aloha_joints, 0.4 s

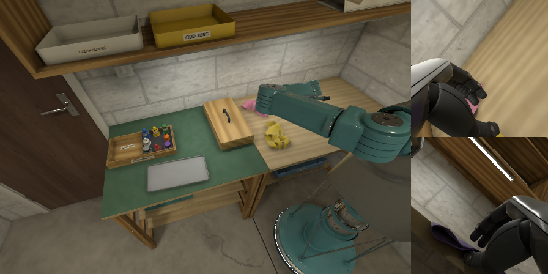R joints -7 44 -73 85 -107 -93 142, 260 -267 811, 91 0 -41, 41 0 91, 18, tips 15 31 124, 21 63 125, 4 64 125. L joints 84 26 -103 101 39 -62 78, 509 50 932, 1 0 -100, -97 25 -1, 39, tips 15 -20 124, 21 -74 126, 4 -74 126. Torso joints 362. Base. Camera -122 687 1609, 65 -14 -75, -28 -96 -6
[1.473, 0.455, -1.792, 1.771, 0.680, -1.087, 1.358, 0.41, 0.015, -0.020, 0.124, 0.021, -0.074, 0.126, 0.004, -0.074, 0.126, -0.127, 0.775, -1.277, 1.482, -1.871, -1.619, 2.476, 0.19, 0.015, 0.031, 0.124, 0.021, 0.063, 0.125, 0.004, 0.064, 0.125, 0.362, 0.000, 0.000, 0.000]

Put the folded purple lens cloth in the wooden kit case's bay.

[1.473, 0.455, -1.792, 1.771, 0.680, -1.087, 1.358, 0.41, 0.015, -0.020, 0.124, 0.021, -0.074, 0.126, 0.004, -0.074, 0.126, -0.128, 0.765, -1.278, 1.459, -1.880, -1.629, 2.478, 0.13, 0.016, 0.036, 0.123, 0.021, 0.059, 0.124, 0.004, 0.060, 0.125, 0.362, 0.000, 0.000, 0.000]
